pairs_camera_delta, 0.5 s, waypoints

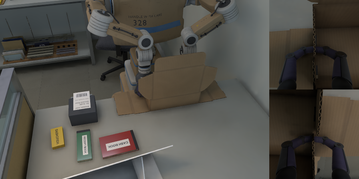R 57 39 1187, 6 86 51, -98 15 -15, 0, tips 0 -10 130, 0 6 129. L 304 26 1192, 14 98 11, -98 16 -14, 0, tips 0 9 129, 0 -5 130. Base. Camera 832, -2 -74 -67

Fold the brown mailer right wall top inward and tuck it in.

R: position x=-14 y=-53 z=-40 rotation rx=-0.8 ry=+8.7 rz=+1.2 grip=+31 thumb thumb_x=+0 thumb_y=-15 thumb_z=+1 index index_x=+0 index_y=+18 index_z=+0 | L: position x=+1 y=+4 z=+2 rotation rx=-0.5 ry=+0.0 rz=+0.1 thumb thumb_x=+0 thumb_y=-18 thumb_z=-15 index index_x=+0 index_y=+26 index_z=-20 | base forward=+0 left=+0 turn_left=+0.0
